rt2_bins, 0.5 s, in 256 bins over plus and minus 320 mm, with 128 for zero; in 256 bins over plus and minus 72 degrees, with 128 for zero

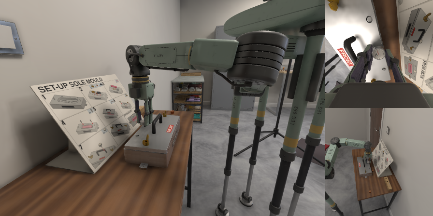R 668 -124 894, 0 0 -100, 58 -81 0, 34. Base. Camera 826 409 1109, -40 -87 -29, -90 43 -4

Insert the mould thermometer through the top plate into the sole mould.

0 128 128 123 128 128 128 255 128 128 128
